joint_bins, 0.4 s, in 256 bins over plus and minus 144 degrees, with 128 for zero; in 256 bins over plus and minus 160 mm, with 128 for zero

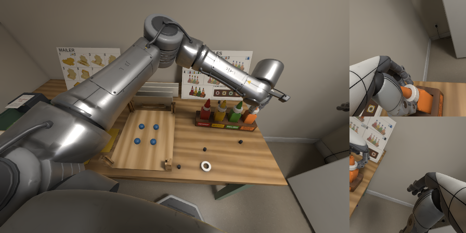R joints 53 105 -43 108 -87 59 -155, 538 -439 247, 0 0 -100, 100 0 0, 104, tips 9 -10 133, 25 112 135, 6 113 135, -11 113 131. L joints 103 19 -96 91 65 -50 73, 637 -211 131, 0 2 -100, -81 59 1, 34, tips 14 -25 134, 26 -73 135, 7 -76 135, -11 -44 63. Torso joints 696. Base. Camera 129 23 532, 62 22 -75, 33 -94 0

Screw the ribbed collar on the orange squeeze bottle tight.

128 128 128 128 128 128 128 255 128 128 128 128 128 128 128 128 128 128 128 128 125 128 135 120 156 134 73 47 128 128 128 128 128 128 128 128 128 128 128 127 128 128 128 128
